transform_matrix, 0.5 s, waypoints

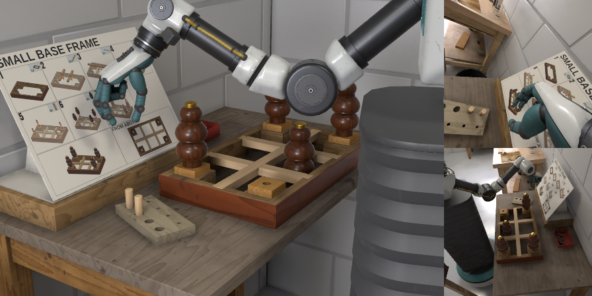R 619 -119 192, 0 -1 -100, 87 50 -1, 31, tips 15 24 124, 23 69 126, 6 70 125, -10 40 66, -22 39 60. Base. Camera 127 1025 566, 23 -91 -34, -97 -24 -1
matrix: -0.497 0.868 -0.005 0.619 0.868 0.497 -0.010 -0.119 -0.006 -0.009 -1.000 0.192; gripper: 0.031; thumb: 0.015 0.024 0.124; index: 0.023 0.069 0.126; middle: 0.006 0.070 0.125; ring: -0.010 0.040 0.066; little: -0.022 0.039 0.060
base: 0.000 0.000 0.000

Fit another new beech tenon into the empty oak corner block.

matrix: -0.498 0.867 0.001 0.622 0.867 0.498 -0.008 -0.116 -0.007 -0.003 -1.000 0.174; ring: -0.010 0.040 0.065; little: -0.021 0.039 0.060
